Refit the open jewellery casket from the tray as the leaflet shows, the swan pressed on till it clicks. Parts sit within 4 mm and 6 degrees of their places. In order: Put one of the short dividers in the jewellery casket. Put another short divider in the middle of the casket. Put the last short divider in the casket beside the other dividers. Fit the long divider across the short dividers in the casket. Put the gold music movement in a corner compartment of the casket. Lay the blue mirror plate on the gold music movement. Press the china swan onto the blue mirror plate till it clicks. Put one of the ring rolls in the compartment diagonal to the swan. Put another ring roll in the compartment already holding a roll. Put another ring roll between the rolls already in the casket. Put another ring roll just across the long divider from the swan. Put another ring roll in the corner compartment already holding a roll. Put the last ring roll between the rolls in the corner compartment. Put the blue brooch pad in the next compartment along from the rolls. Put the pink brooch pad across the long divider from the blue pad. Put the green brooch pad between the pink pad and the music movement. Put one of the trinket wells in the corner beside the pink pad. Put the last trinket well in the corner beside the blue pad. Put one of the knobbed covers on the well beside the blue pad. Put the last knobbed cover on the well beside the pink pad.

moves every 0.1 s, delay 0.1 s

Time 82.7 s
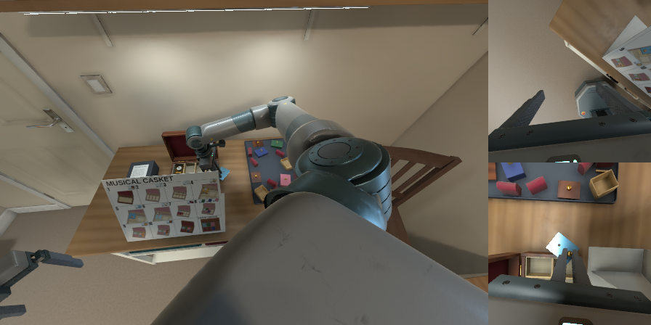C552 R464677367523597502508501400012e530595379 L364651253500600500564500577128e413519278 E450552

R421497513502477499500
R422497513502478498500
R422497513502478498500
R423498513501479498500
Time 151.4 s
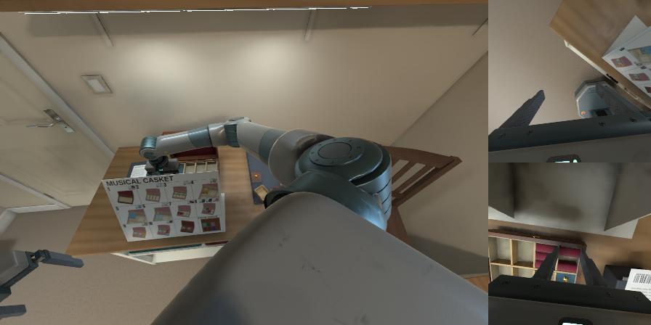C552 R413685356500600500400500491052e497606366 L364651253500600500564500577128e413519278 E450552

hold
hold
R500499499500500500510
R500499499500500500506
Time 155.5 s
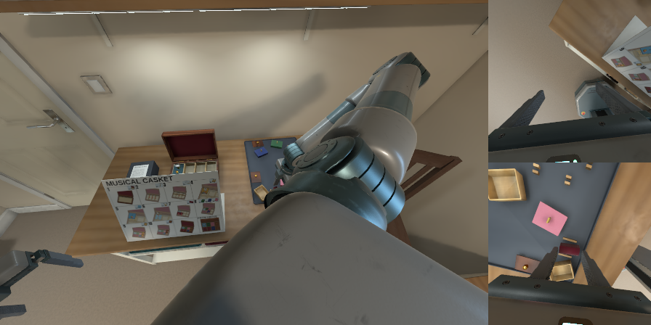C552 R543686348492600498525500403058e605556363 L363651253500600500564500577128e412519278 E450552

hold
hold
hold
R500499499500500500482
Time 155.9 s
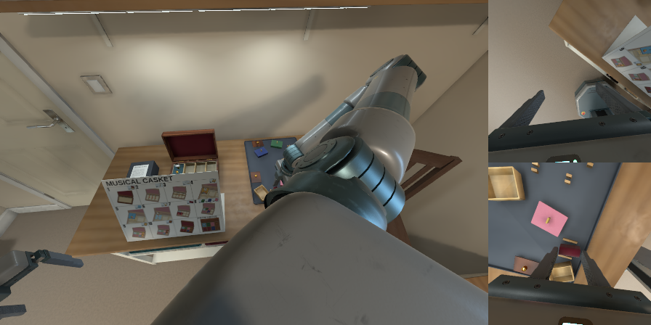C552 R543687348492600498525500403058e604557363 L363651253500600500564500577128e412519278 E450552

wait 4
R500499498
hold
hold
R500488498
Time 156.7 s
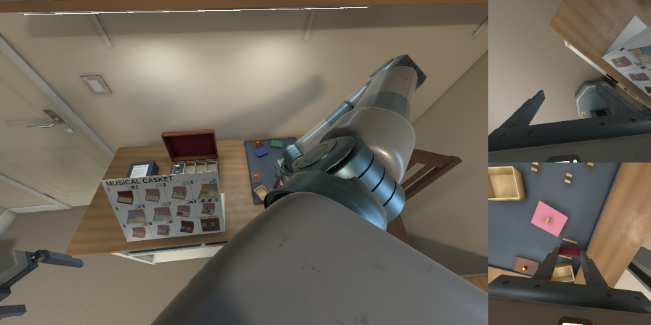C552 R543687348492600498525500403052e604557364 L363651253500600500564500577128e412519278 E450552

R498477499500499500500
R487467504500493500500
R472466509500485499500
R452473517501481499500
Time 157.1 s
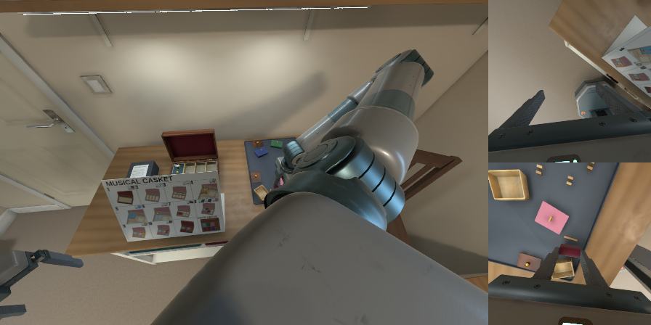C552 R540680349492600498530500404052e605553362 L363651253500600500564500577128e411519279 E450552

R436484523501479499500
R426493527501478499500
R423496529500478499500e450547529
R422497527500477500500
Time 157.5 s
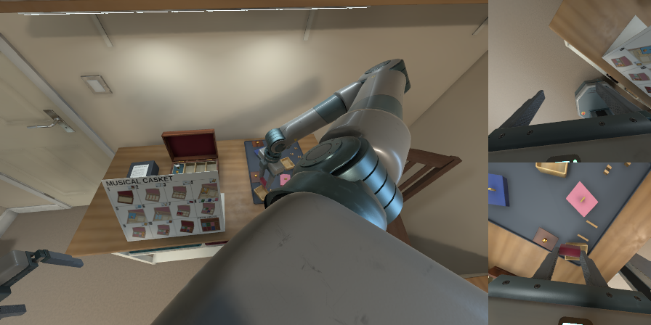C552 R523675356494600497550500413052e598563368 L363651253500600500564500577128e412519279 E450552

R420497526501477500500
R419497521501476500500
R418497517501477500500
R418498512501476500500
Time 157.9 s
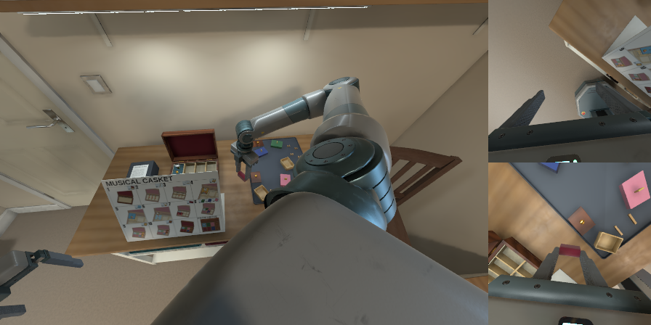C552 R496674365495600495571499430052e578577376 L363651253500600500564500577128e412519278 E450552

R417498508501476500500e419524514
R417498502501476500500
R417497498500476501500
R417497493500476501500
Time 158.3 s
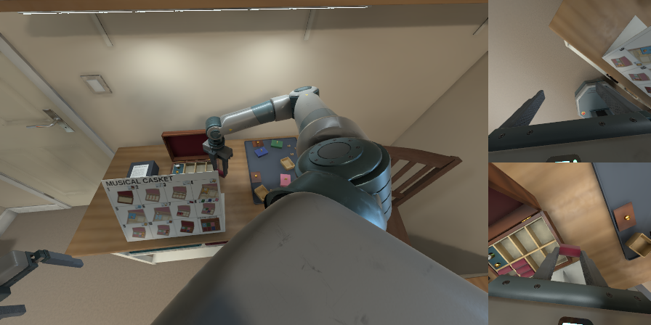C552 R468674369498600493588499453052e551586382 L364651253500600500564500577128e412519278 E450552

R417497489500476501500
R417497487500477501500
R419498486500478501500
R424500487500479501500
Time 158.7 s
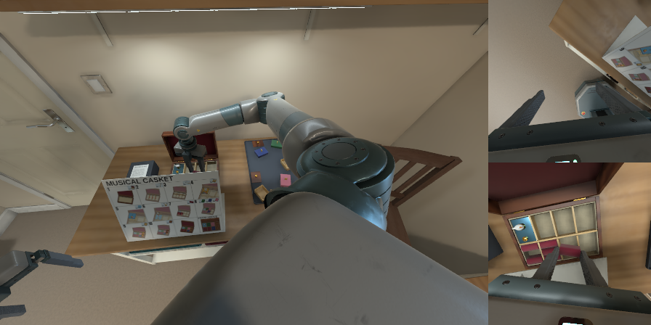C552 R436674366500600491599499483052e516591379 L364651253500600500564500577128e413519278 E450552

R433503488500481501500
R452508491500485501500
R471511494501488501500
R488509497
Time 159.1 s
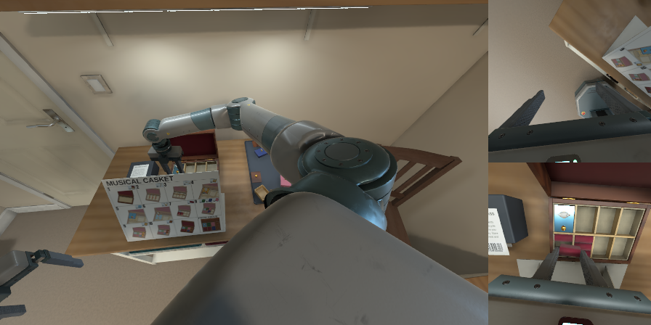C552 R416675363501600490600499503052e499592373 L364651253500600500564500577128e413519278 E450552

hold
R501501499500499501500
hold
hold
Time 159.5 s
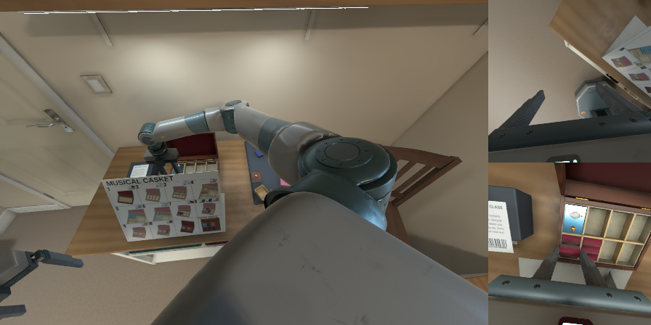C552 R413678362501600492600500509052e495593371 L364651253500600500564500577128e413519278 E450552

R500499499
hold
R500500499
R500502499
R500504499
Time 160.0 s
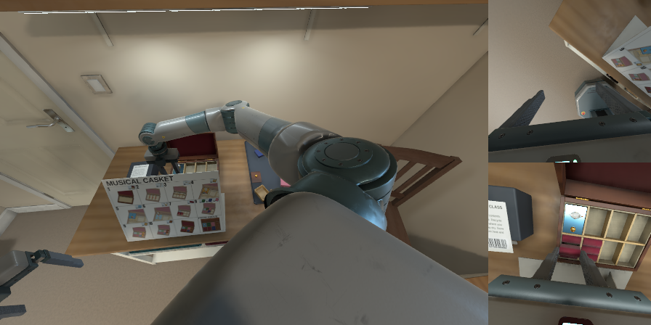C552 R413678362501600491600500509052e496593372 L364651253500600500564500577128e413519278 E450552

R500505499
R501505499
R501505499
R501499499
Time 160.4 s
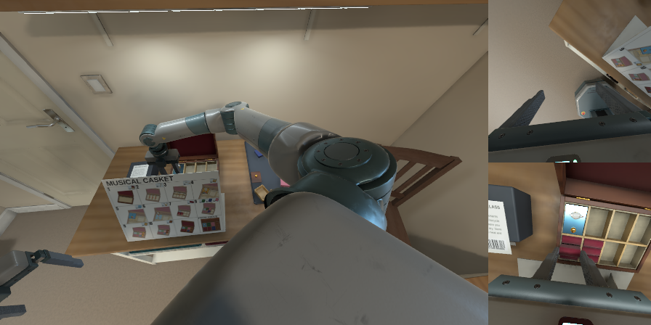C552 R412680362501600491600500510052e495594371 L364651253500600500564500577128e413519278 E450552

hold
hold
hold
hold
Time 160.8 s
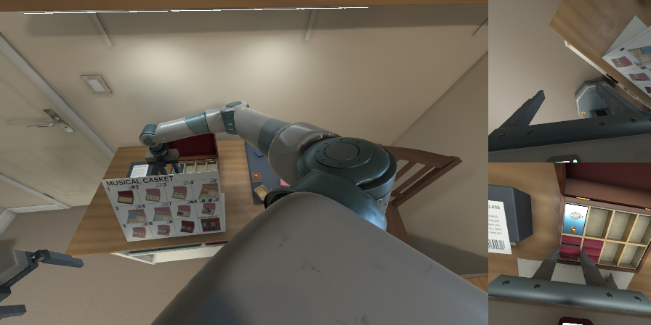C552 R413679362501600491600500510052e496594371 L364651253500600500564500577128e413519278 E450552

hold
hold
R501498499
R501496499
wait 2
R500500499
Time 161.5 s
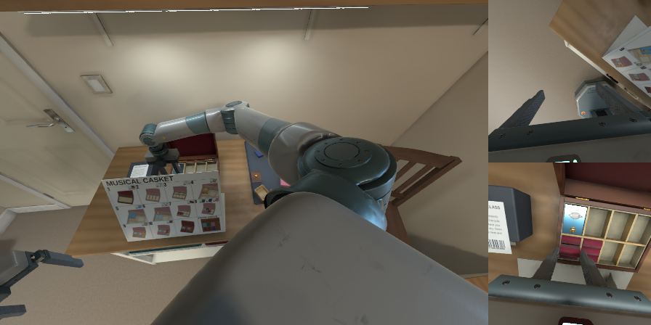C552 R413679362501600491600500509052e496593371 L364651253500600500564500577128e413519278 E450552

R500502499
R500504499
R501505499
R501505499
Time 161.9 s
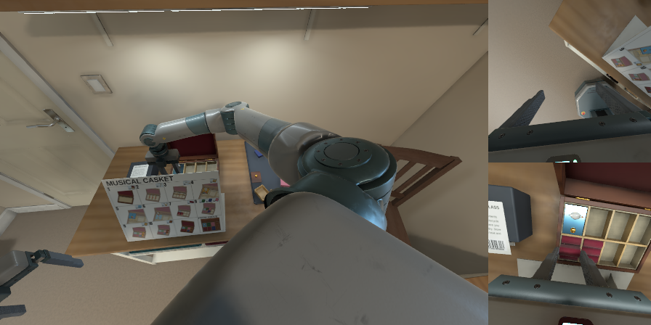C552 R413680362501600491600500510052e495594371 L364651253500600500564500577128e413519278 E450552

R501505499
R500505499
R500505498
R500505498
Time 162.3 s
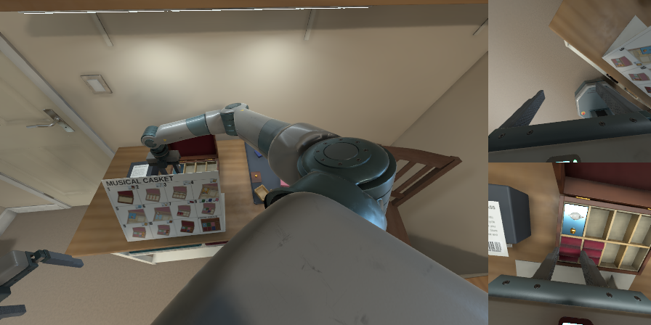C552 R413682362501600491600500509052e495595371 L364651253500600500564500577128e413519278 E450552

R501505498
R501505499
R501505499
R500503499
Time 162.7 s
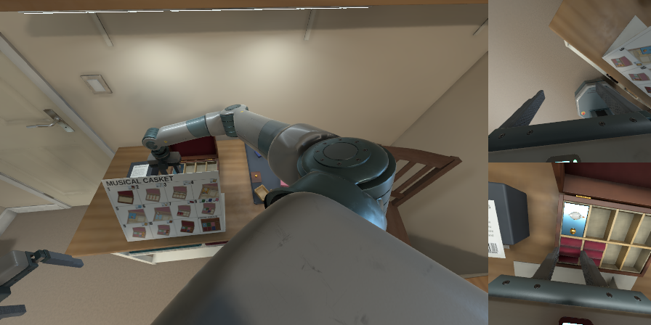C552 R413684362501600491600500509052e495596370 L364651253500600500564500577128e413519278 E450552

hold
hold
hold
R500499499501500500510
R500499499501500500506
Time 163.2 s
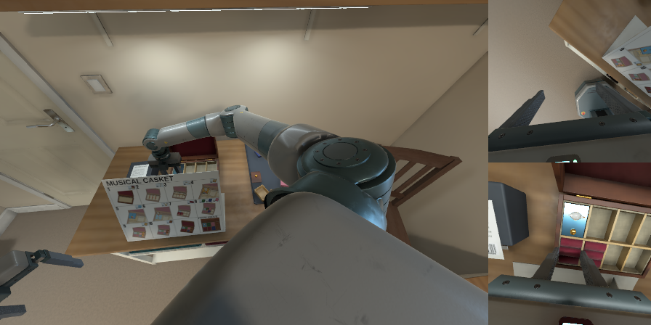C552 R413685362501600491600500509052e495596370 L364651253500600500564500577128e413519278 E450552

hold
hold
R501494499
R503485499500502500500
